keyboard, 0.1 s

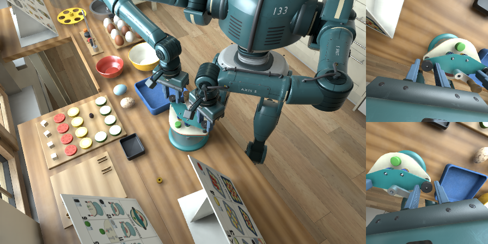R -57 718 644, 0 100 0, -87 0 49, 36. L 52 718 525, 0 100 0, -62 0 79, 36. Base. Camera 869, -2 80 60, 100 3 0

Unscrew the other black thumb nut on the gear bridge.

R> e12 L> a1 f1 e12
